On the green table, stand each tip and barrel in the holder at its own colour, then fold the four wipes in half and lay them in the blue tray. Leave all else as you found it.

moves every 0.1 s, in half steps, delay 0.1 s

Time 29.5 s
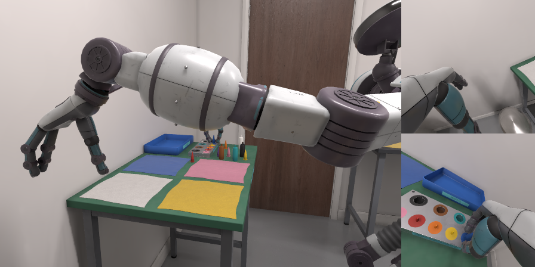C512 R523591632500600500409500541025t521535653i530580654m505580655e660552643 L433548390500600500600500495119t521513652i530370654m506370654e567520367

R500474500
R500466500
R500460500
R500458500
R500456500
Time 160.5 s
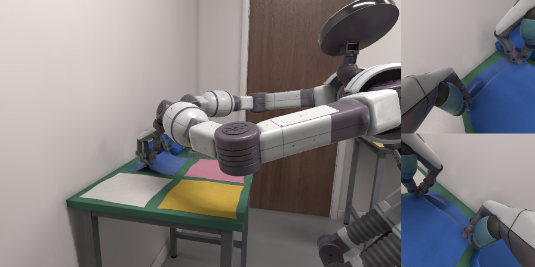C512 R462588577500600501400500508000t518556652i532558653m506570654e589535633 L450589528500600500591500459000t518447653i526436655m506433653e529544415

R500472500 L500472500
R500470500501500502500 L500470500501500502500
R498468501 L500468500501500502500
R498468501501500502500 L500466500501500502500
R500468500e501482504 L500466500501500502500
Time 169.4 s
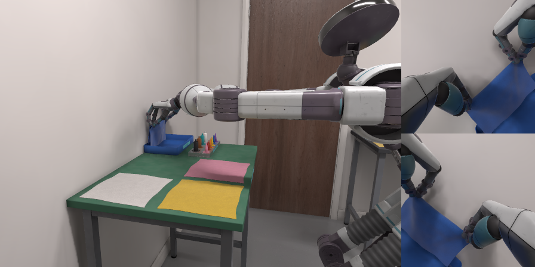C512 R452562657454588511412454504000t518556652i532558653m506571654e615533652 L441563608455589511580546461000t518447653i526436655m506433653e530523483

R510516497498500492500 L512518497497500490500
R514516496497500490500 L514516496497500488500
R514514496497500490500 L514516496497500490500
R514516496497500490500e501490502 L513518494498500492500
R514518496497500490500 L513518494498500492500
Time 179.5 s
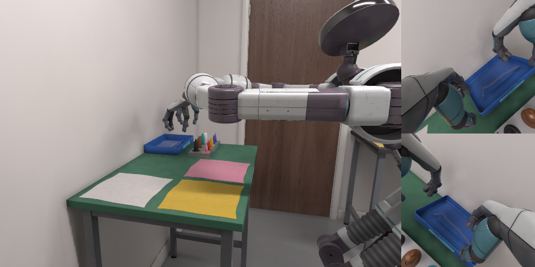C512 R487564635500600500400500507052t521522653i530594654m506595655e624523657 L476564586499600500591501459053t521479653i530405654m505405654e525520463

R552502424 L545502421499502496500
R549500422 L545502421
R549502422499500498500 L545504421
R549502422e516494506 L545502421
R549502422e507492502 L545502423
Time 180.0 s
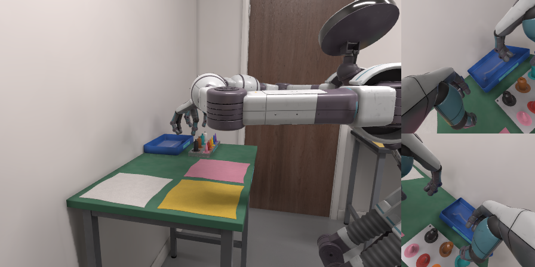C512 R499564616499600500400499508053t521522653i530594654m506595655e631523660 L487565567499600501591501459054t521479653i530405654m505405654e523521440

R550500424e507496502 L547502423
R549500422e504498501 L547502421
R549502422 L545502421
R547502423 L545504421
R547502423 L545506421
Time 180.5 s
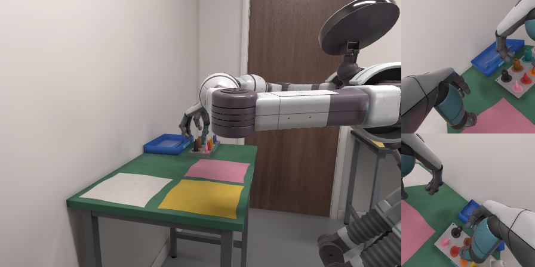C512 R513564595499600500400499508053t521522653i530594654m506595655e634522660 L500565546499600501591501458054t521479653i530405654m505405654e526521418

R547500423 L545502421
R550502424e484494496 L545502423
R550502424 L545502423
R550502424 L545504423
R546508425 L542510426
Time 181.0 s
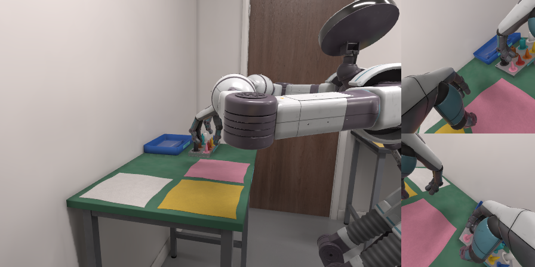C512 R527564572499600499400499508053t521522653i530594654m506595655e630522659 L513565523499600501591501459054t521479653i530405654m505405654e532522398

R539522438501500498500 L537526438
R532536450 L529538453
R520548468e484516494 L517548471
R512552482 L508550483
R505550495 L503550495
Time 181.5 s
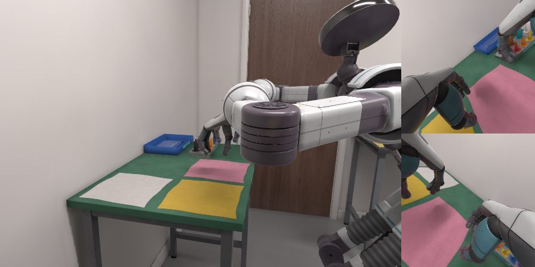C512 R536573559500600500400500508053t521522653i530594654m506595655e623525656 L521574510500600500591500459054t521479653i530405654m505405654e539526383

R501546498 L502546499
R500542500 L500542500
R500536500 L499536498
R500528500 L500526500e502506499
R500518500 L500518500
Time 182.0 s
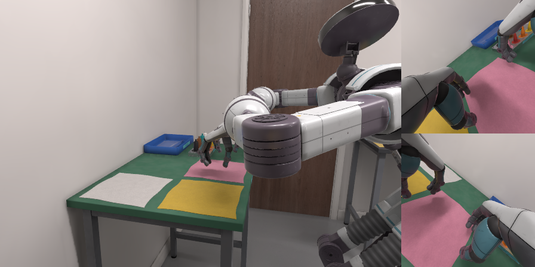C512 R536584558500600500400500508053t521522653i530594654m506595655e623531656 L522585509501600500591499459054t521479653i530405654m505405654e541533382

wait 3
R500500500 L500500500
hold
hold
R500504500 L500506500
R500510500 L500512500
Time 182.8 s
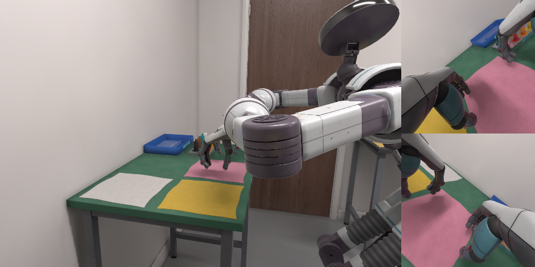C512 R536586558500600500400500508053t521522653i530594654m506595655e624532656 L521587509500600500591500459054t521479653i530405654m505405654e541533382

R498518499 L500518500
R496524499 L500522500
R498526501e500506500 L502526499501498502500
R500526500 L502526499
R498522501 L500520500
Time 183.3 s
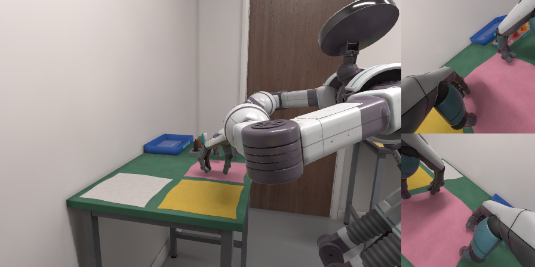C512 R536591558500600500400500507053t521522653i530594654m506595655e623534656 L522592509500600500591500459054t521479653i530405654m505405654e541536382

R498518499 L500516500
R500514500 L500512500
R500508500 L500510500
R500506500 L500506500
R500506500 L500506500
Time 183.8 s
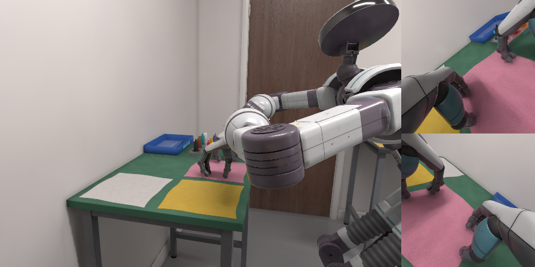C512 R535595558500600500400500507053t521522653i530594654m506595655e623536655 L522596509500600500591500459054t521479653i530405654m505405654e542538382

R500506500 L500506500
R500506500 L500506500
L500506500
hold
R500502500 Lt501500500
hold
Lm501500500
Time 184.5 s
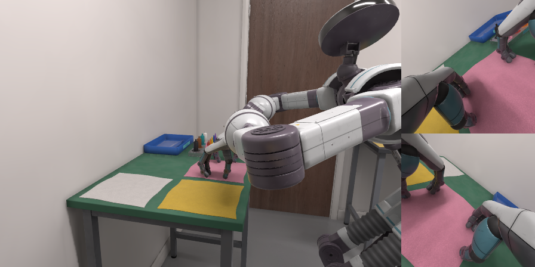C512 R535597558500600500400500507053t521522653i530594654m506595655e623537655 L522597509500600500591500459054t521479653i530405654m506405654e542539382

hold
Rt500505500i500497500m500496500 Lt501496500i500503500m500503500
Rt500506500i500495500m500495500 Lt501495500i500505500m500505500
Rm500495500
Rt500504500i500496500m500495500 Li500505500m500505500
Rt500504500i500496500m500495500 Lt501495500i500504500m500505500
Ri500496500m500495500 Li500504500m500505500
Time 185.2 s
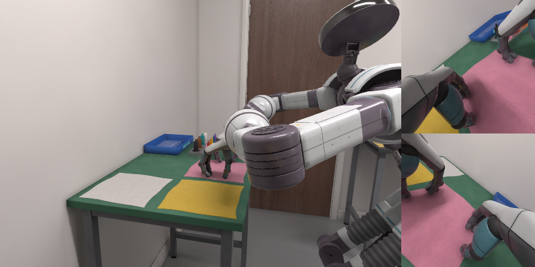C512 R536597558500600500400500507041t521528653i530589654m506590655e623537655 L522597509500600500591500459047t521477653i530411654m506410654e542539382

Rt500504500i500496500m500494500 Lt501495500i500505500m500505500
Rt500504500i500496500m500494500 Lt501494500m500505500
Rt500504500i500496500m500494500 Lt501493500i500505500m500505500
Rt500504500i500496500m500494499 Li500505500m500505500
Rt500504500i500496500m500494499 Lt501492499i500505500m500505500
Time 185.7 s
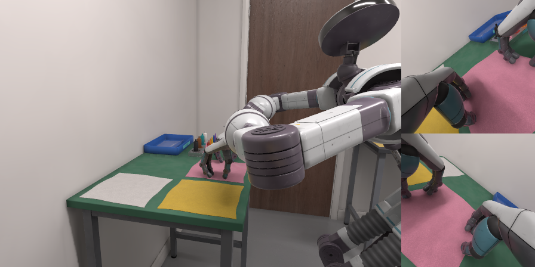C512 R535596558500600500400500507030t521533653i530582654m506583655e623537655 L522597509500600500591500459039t521476654i530417655m506417654e542539382

Rt500504500i500496500m500494499 Lt501491499i500505500m500505500
Rt500504500i500496500m500495500 Li500506500m500505500
Rt500505500i500496500m500496500 Lt500494500i500506500m500505500
Rt500506500i500495500m500496500 Lt500495500i500507500m500506500
Rt500505500i500495500m500495500 Lt500496500i500502499m500506500
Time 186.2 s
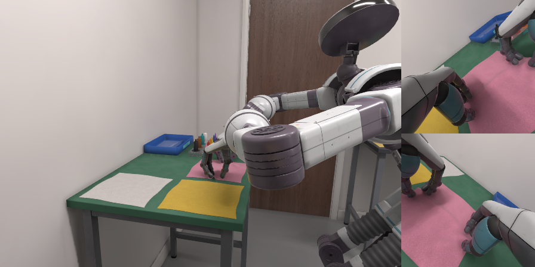C512 R535597558500600500400500507018t521538654i530577655m506576654e623537655 L521597510499600501591501459024t522467653i530422656m506424655e542539382

Rt500506500i500495500m500495500 Lt500495500m500506500
Rt500506500i500494500m500495500 Lt500494500m500506500
Rt500506500i500493500m500495500 L501506498t500494500m500501500
Rt500506499i500492499m500495500 Lt500493499
Rt500506500i500491499m500495500 Lt500492499m500498499
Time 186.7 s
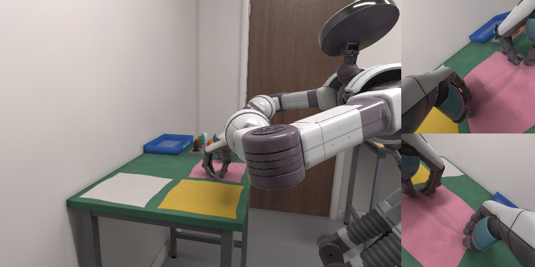C512 R535596558500600500400500507004t521546654i530572656m506569655e623537655 L522597509499600501591501459016t522463654i530423655m506431655e542539382

Rt500505500i500492499m500495500
Rt500506500i500493499m500494500 Lt500493499
Rt500508498m500497499 Lt500492499
Rt501518494i499487495m501495497
Rt502527490i499482493m501492496 Lt500492499
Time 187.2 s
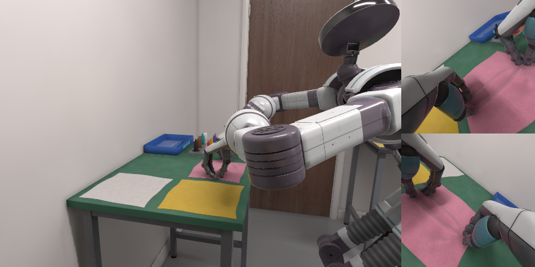C512 R536596558500600500400500507000t522548655i530565656m505564655e623537655 L522597509500600500591500459014t522460654i530423655m506429654e542539382

Rt502530489i499480492m501491496 Lt500491499
hold
Lt500490498
Rt501528489 Lt500489498
hold
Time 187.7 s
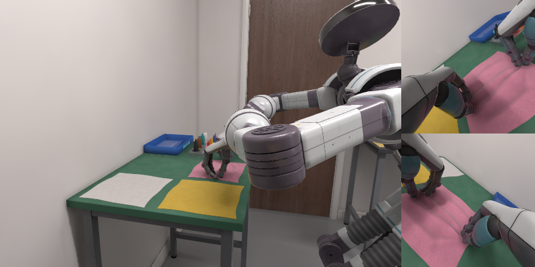C512 R536596558500600500400500508000t523551654i536563655m506560654e624537655 L522597509500600500591500459010t522457655i530423655m506429654e542539382

Lt500492498i500503500m500501500
Lt501483494i500510497m500505498
Lt502475490i500515495m500508497
Lt502476490i500514495
hold
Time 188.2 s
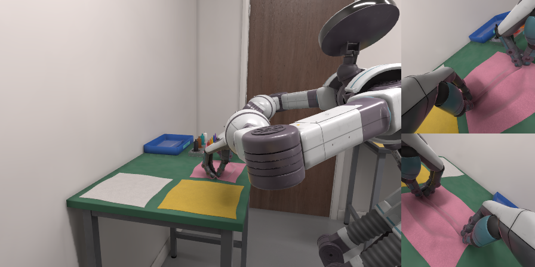C512 R536596558500600500400500507000t523551654i536563655m506560654e624537655 L522597509500600501591501459000t523447652i530428653m506431653e542539382

Lm501506498
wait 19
R500500500 L499500498
R500496500 L499496498
R498488501 L500488500
R498480501 L500480500
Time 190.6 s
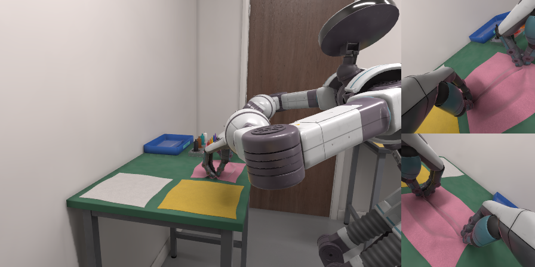C512 R536595558500600500400500507000t523552654i536563655m506560654e623537655 L522596509500600500591501459000t523447652i530428653m506433653e542538382

R500476500 L500476500
R500476500 L500476500499500498500
R500476500m500493496e496482499 L500476500
R498476501 L498476501
R500476500 L500476500498502501500
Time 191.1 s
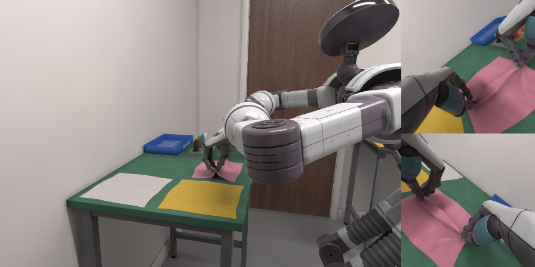C512 R536590558500600500400500507000t521556653i535559654m505562655e623534655 L522590509500600500591500459000t523447652i530428653m506433653e541536382

R500478500 L500478500
R500482500 L500482500
R500488500 L500488500
L500494500
hold
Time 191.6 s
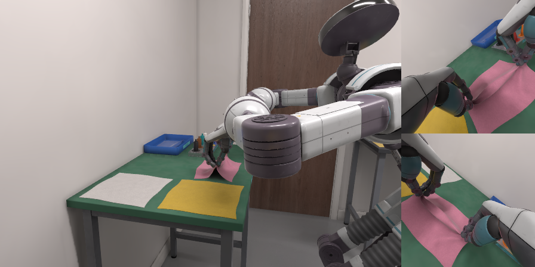C512 R536584558500600500400500508000t520556653i535559654m504562655e623531656 L522585509500600499591500459000t523447652i530428653m506433653e541533382

hold
R498494501 L500496500
R498488501 L500490500e498488501
R500482500 L500482500
R500478500 L500476500
R498472501 L500470500
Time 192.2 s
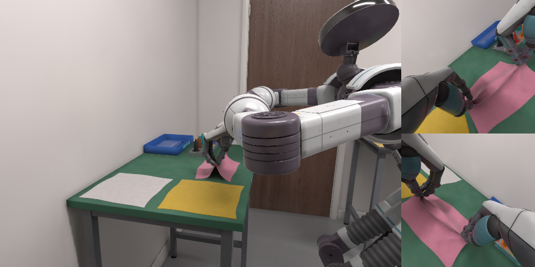C512 R535582558500600500400500508000t520556653i535559654m504562655e622531656 L522583509500600499591500458000t523447652i530428653m506433653e540531382

R498468501 L502466499
R498464501502500501500e496478501 L502466499501498502500
R498462501e496476501 L500464500
R498464501e496480501 L500462500
R498464501500500500500 L502464499
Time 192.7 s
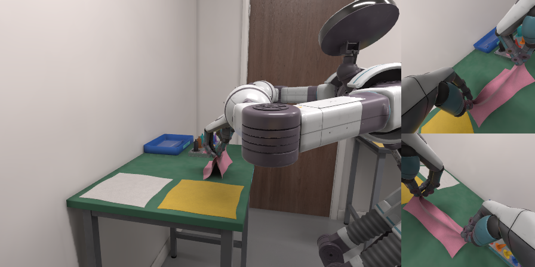C512 R535574558499600501400499507000t520556653i535559654m504562655e622526656 L522575509499600500591501459000t523447652i530428653m506433653e540526382

R498464501 L502466499501500502500
R498464501501500502500 L500462500
R494462502 L498462501
R490460503 L495460504
R483462505 L485460506
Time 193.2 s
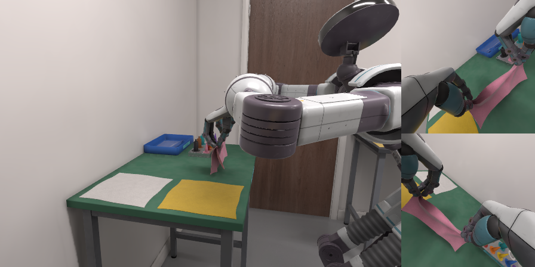C512 R534563558498600501400498508000t520556653i535559654m504562655e621522656 L522564509498600500591502459000t523447652i530428653m506433653e539522383

R474462509501498502500e493478496 L474462509501500502500
R459470515501498504500e493480496 L461472515501500504500
R449478520501500504500 L449478520501500504500
R442488522 L442486522501500504500
R436494524499500504500 L438492523e489496520
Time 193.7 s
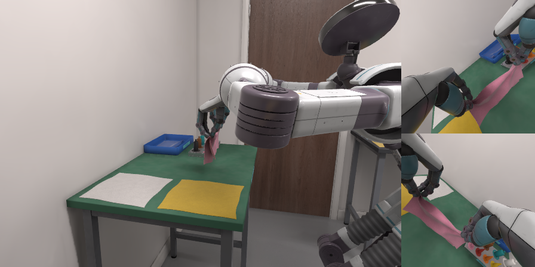C512 R525554561496600502400496507000t520556653i535559654m504562655e618518654 L514555512496600501591504459000t523447652i530428653m506433653e537518386

R436494524 L436494524501500504500e489496520
R438494525501500504500 L438494523e489498520
R438492525 L438494525503500503500e488498526
R437494526501502504500 L438494523503500503500
R436494524502500506500 L436494524502500506500
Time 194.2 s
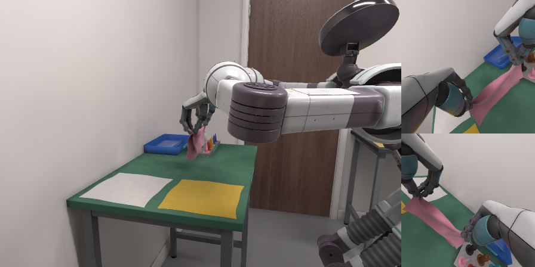C512 R508552568495600502400494507000t520556653i535559654m504562655e613518652 L496553519494600501591506459000t523447652i530428653m506433653e534517393

R436496524502500506500e478498487 L436494524
R437494526e478496487 L438494525501500504500
R438492525499500504500e480498489 L438492525
R438492525500500506500 L438492523502500506500
R438494523 L438494525
